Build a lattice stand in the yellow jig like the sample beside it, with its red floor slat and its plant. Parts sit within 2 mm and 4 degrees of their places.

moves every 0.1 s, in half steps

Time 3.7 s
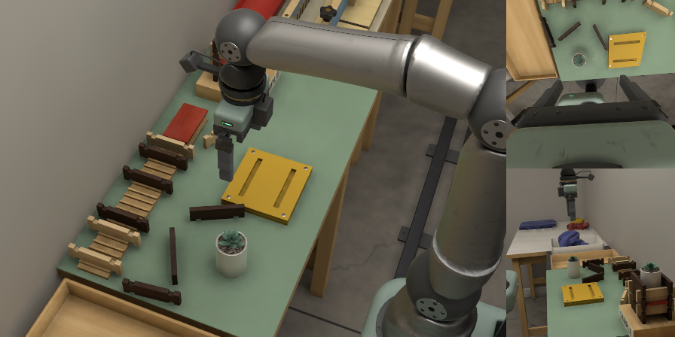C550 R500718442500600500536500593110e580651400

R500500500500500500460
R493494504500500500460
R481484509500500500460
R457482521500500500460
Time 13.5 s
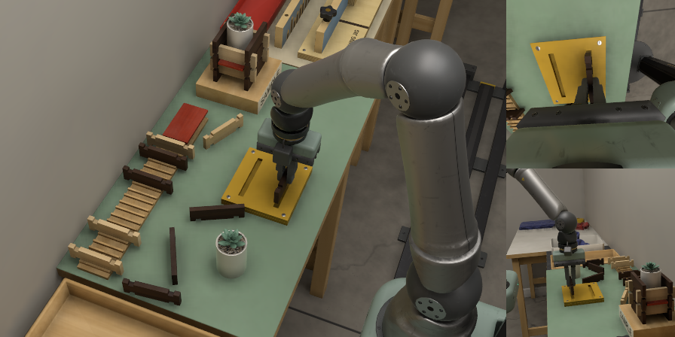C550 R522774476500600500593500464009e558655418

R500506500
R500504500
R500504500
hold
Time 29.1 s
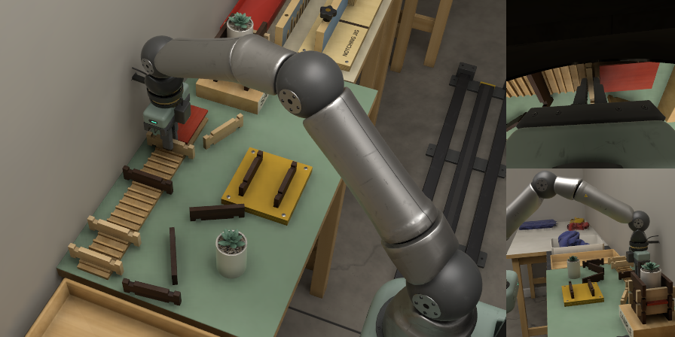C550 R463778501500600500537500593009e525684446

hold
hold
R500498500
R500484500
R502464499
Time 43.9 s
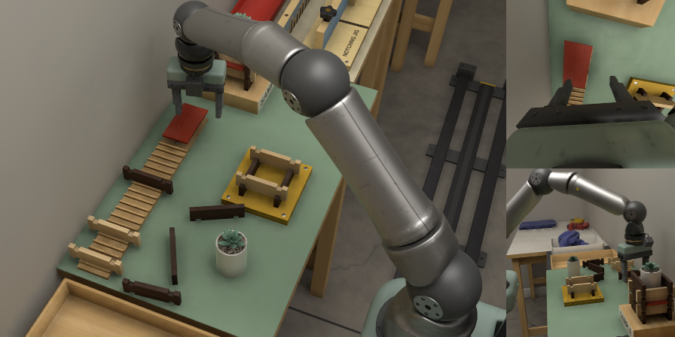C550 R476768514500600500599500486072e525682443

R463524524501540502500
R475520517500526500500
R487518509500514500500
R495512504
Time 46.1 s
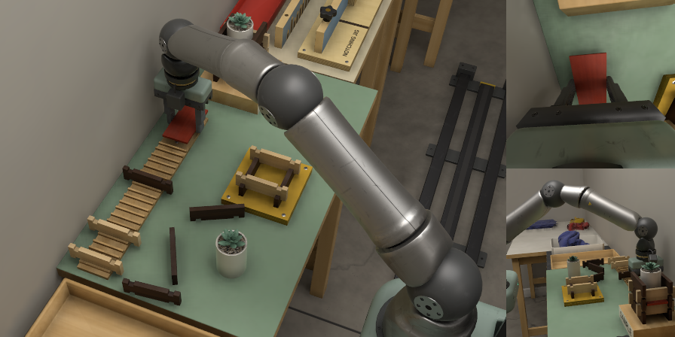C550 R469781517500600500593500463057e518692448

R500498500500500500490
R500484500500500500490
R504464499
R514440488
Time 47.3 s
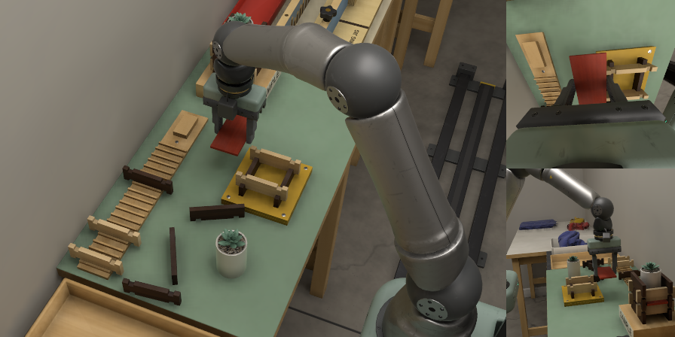C550 R496764494500600500593500464057e540664426

R574502436
R567504443
R553510451
R536514469
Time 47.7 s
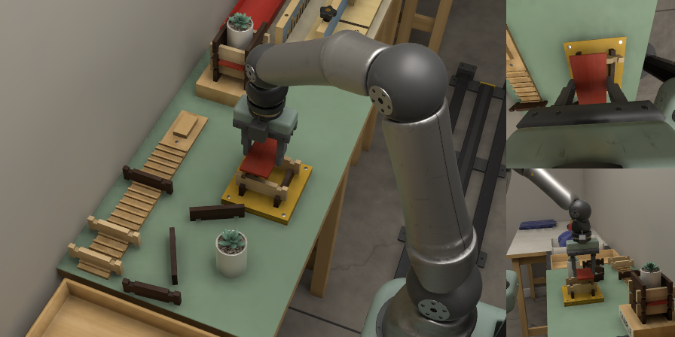C550 R511765480500600500593500463057e553657418

R521516482
R511514491
R503510497
R500508500
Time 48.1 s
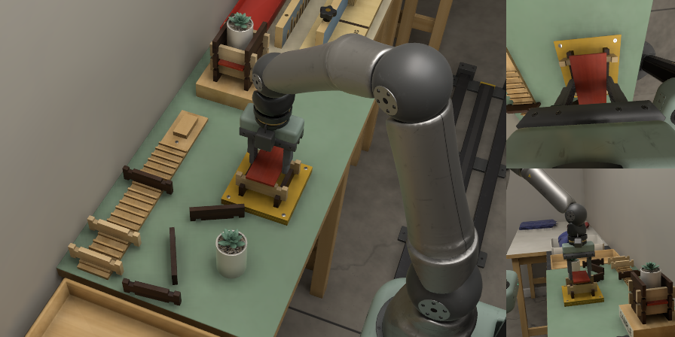C550 R514768479500600500593500464057e554656418

R498506501
R500504500
R500504500
hold
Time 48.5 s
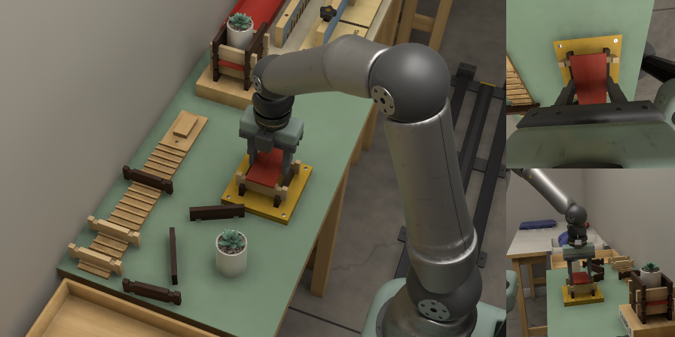C550 R513769479500600500593500463057e553657418

hold
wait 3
R500504500
R500508500
R500508500
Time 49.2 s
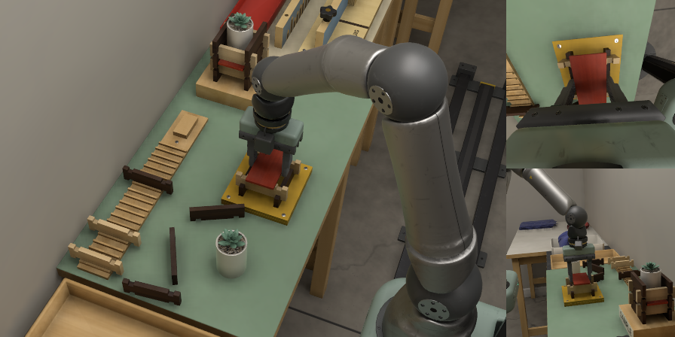C550 R513770479500600500593500463057e553657418

R500506500
hold
hold
R500502500500500500515
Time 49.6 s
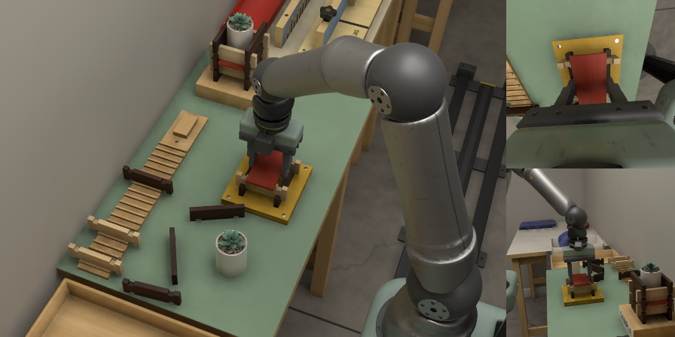C550 R513771479500600500593500463059e552657419

hold
hold
hold
R498496501
R497482500500498500500
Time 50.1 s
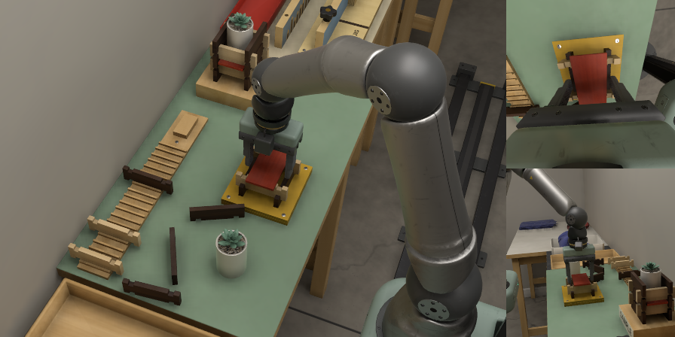C550 R513770479500600500593500464072e552657419

R492468499500494500460
R467470499500476500460
R441480498500454500468
R426490497500444500500
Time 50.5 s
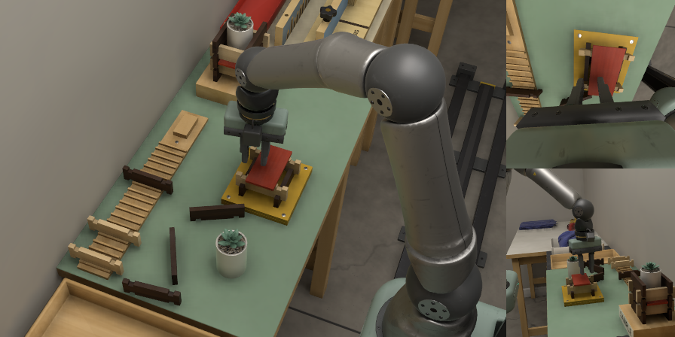C550 R504765479500600500599500487026e552657418

R422496498500442500500
R421500497500442500500
R421502497500440500500
R421500497500440500500
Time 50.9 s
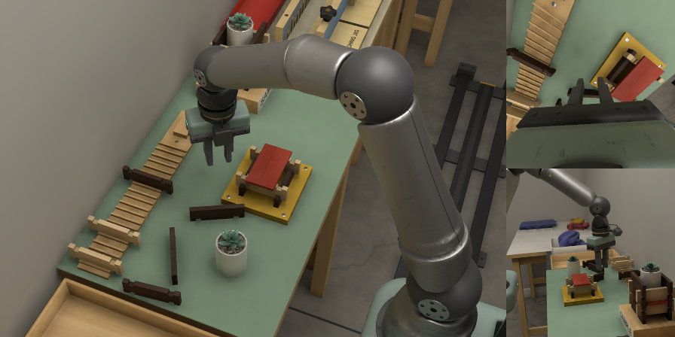C550 R487764478501600500595500533026e543661422

R421500500500442500500
R422500498500442500500
R421502497500442500500
R421504497498442501500
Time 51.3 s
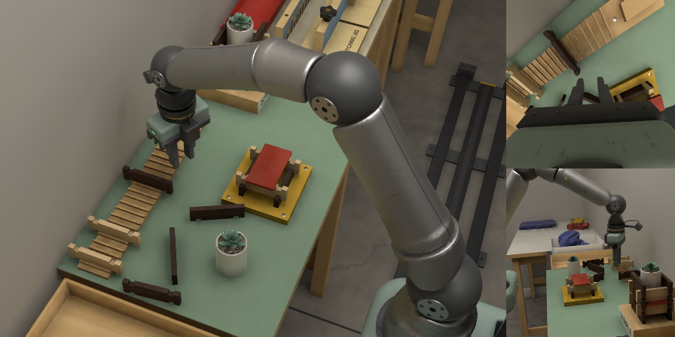C550 R469765477501600500571499571026e534667426

R424508497500444503500
R433512499501450502500
R446514499500458500500
R463518500500470500500
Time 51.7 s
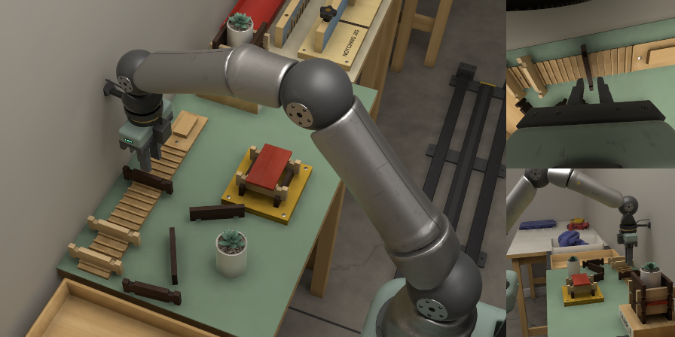C550 R456767477500600500544500590026e526674431

R479518500500482500500
R490512498
R497508500
hold
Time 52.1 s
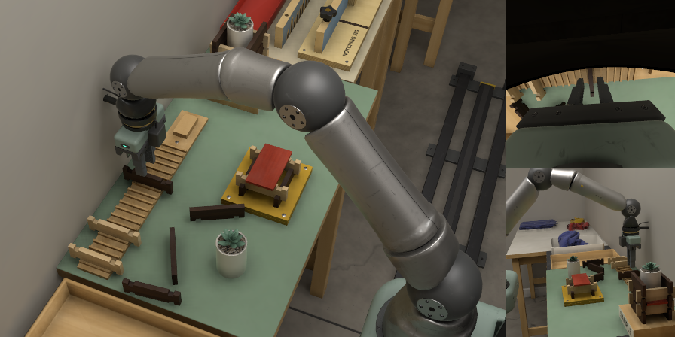C550 R453770477501600500537500593026e524677432

hold
hold
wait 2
R500512500
R500524500
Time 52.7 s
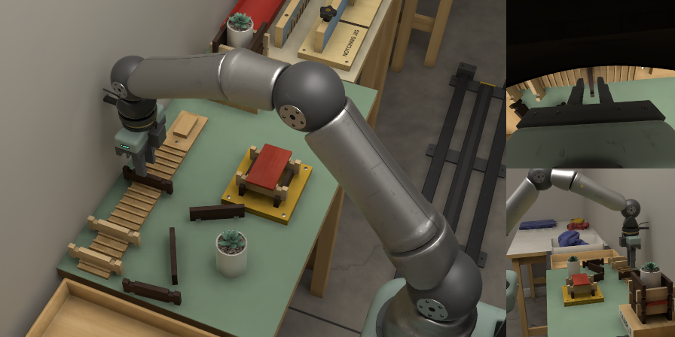C550 R453770477500600500537500593026e524677432

R500532500
R502532499
R500526500
R500516500501500502475
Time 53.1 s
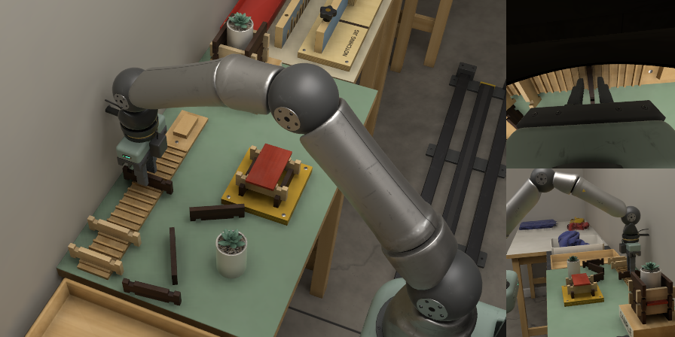C550 R453777477501600500537500593026e522679433

hold
R500500500500500500500
hold
R500498500
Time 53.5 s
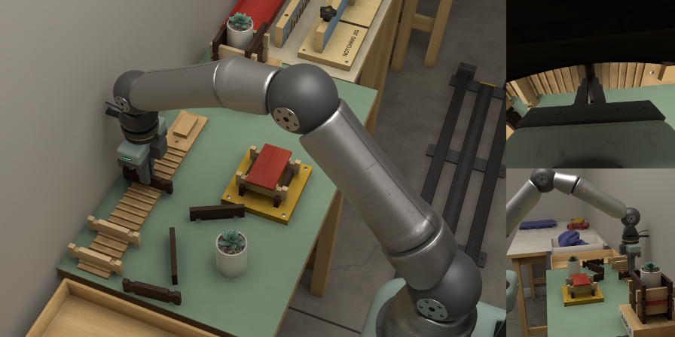C550 R453778477500600500537500593009e522679433

R500482500
R503462500500504500500
R516438500500522500500
R533424498500544500500
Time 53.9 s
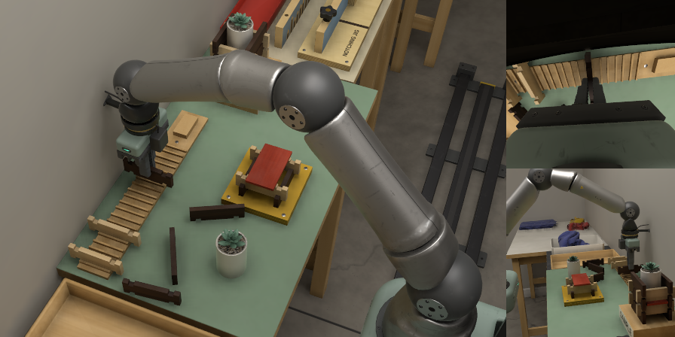C550 R455770477500600500544500590009e525676431

R557430499500554500500
R578448499500558500500
R591470498500560500500
R598484497499560498500
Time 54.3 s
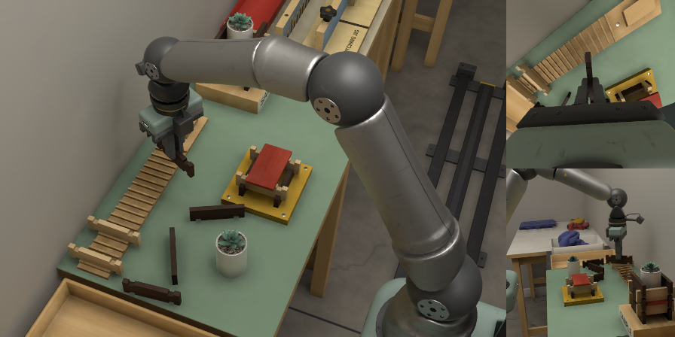C550 R471758477499600501578500563009e537665424

R601494498499558498500
R601498498500558500500
R599500499500560500500
R599500499499560498500
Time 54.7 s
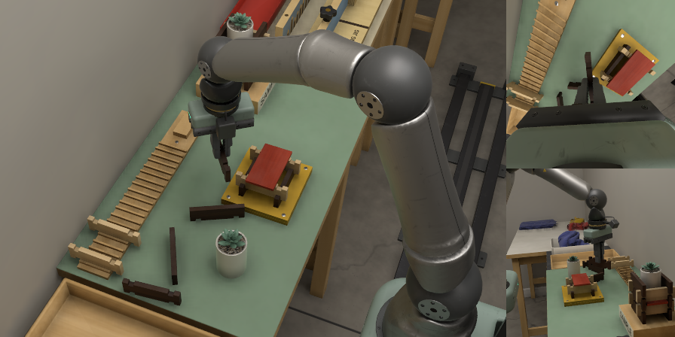C550 R493758476499600500598501522009e550658418

R601500498499558498500
R598502497500556500500
R587506497500552500500
R572510498499544498500
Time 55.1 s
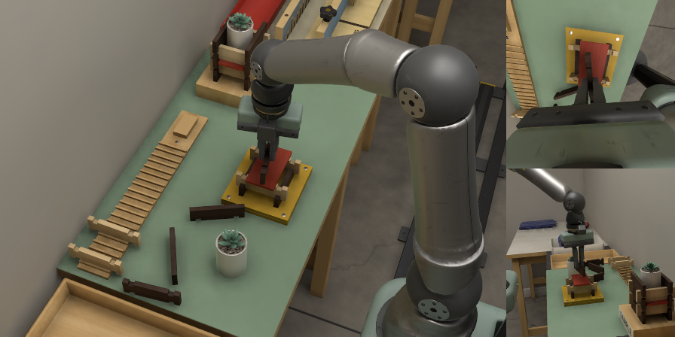C550 R514758476499600500598501479009e562653414

R551514501500530497500
R530516501502518499500
R513514500500508500500
R503510500
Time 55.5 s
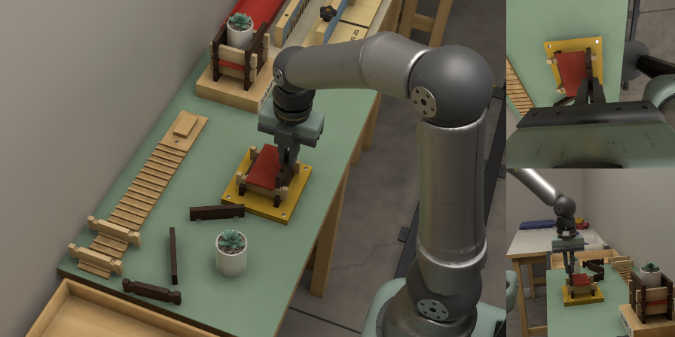C550 R522761476500600500593500463009e565653413

R500508500
R500506500
R500504500
hold
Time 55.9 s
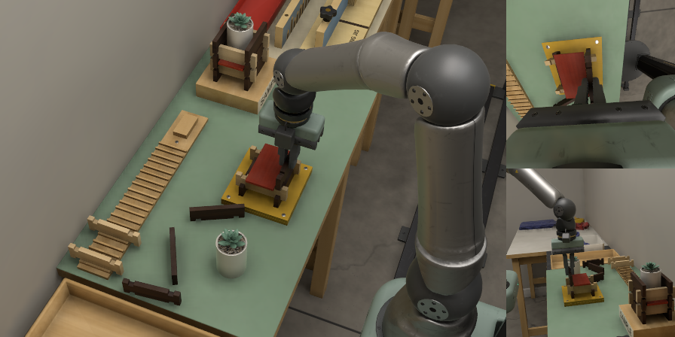C550 R522763476500600500593500463009e564653414

R499502498
hold
R500500500
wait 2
R500502500
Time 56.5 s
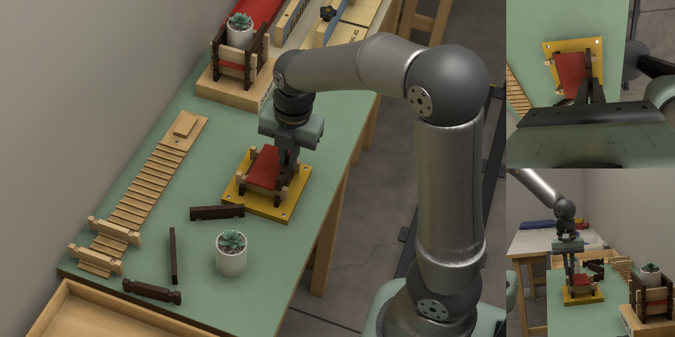C550 R522763475500600500593500463009e564653414

R498504501
R498506501
R500508500
R500508500
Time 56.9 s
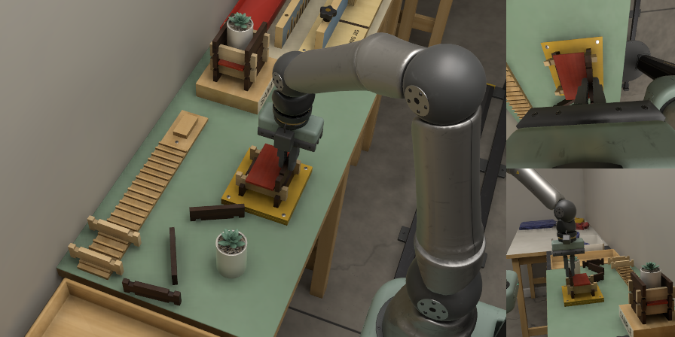C550 R522764476500600500593500463009e563653414

R500510500
R500510500
R500510500
R500510500
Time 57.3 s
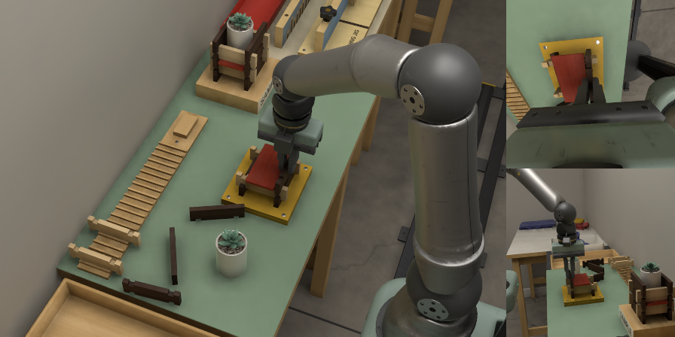C550 R522766476500600500593500463009e562654415

R500510500
R500508500
hold
R500500500
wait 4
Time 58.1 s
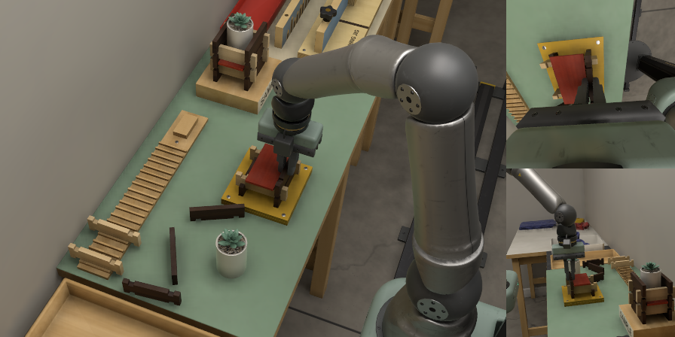C550 R522768476500600500593500463009e561654415

hold
R500500500500500500516
hold
hold
hold
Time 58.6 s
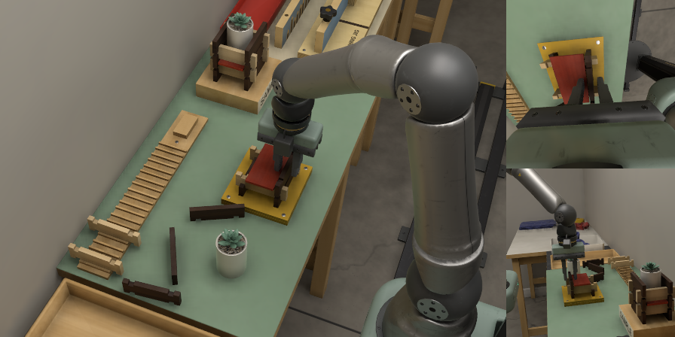C550 R522768476500600500593500463025e561654415

R502492499
R502474499500498500500
R493460492500490500496
R476454478500470500500
